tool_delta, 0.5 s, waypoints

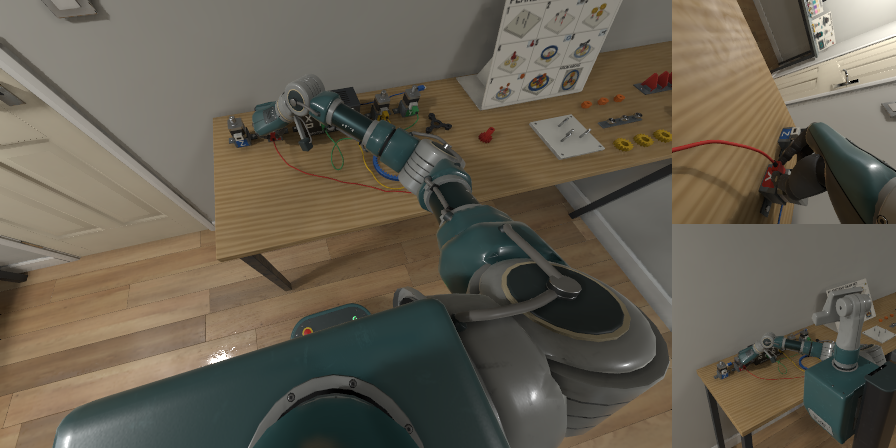R -196 509 535, -14 86 49, -97 -3 -23, 3, tips 17 33 124, 16 58 126, 7 45 63, -10 43 56, -22 41 51. Base. Camera 563, 0 91 42, 100 0 0

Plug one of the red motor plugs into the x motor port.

R488499507506500497497t500524490i505474488m500500500r500500500l501500501 B500500500
